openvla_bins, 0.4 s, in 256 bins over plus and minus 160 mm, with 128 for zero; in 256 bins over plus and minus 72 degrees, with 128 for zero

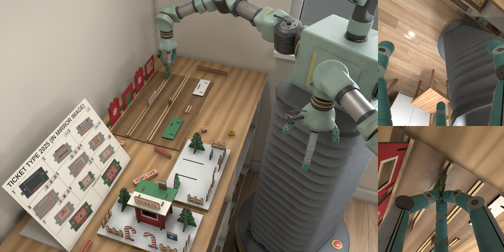R -102 -301 1761, 0 74 67, 95 22 -24, 4, tips 0 -11 147, 8 6 146, -8 5 147. L 344 55 1039, 0 74 67, -65 -51 56, 142, tips 0 82 147, 71 -41 147, -71 -41 147. Base. Camera 1053, 0 -74 -67

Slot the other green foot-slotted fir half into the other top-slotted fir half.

128 128 128 128 128 128 78 128 150 109 103 113 101 153 113 100 128 128 128 128 128 128 255 128 128 128 128 128 128 128 128 128 128 128 128
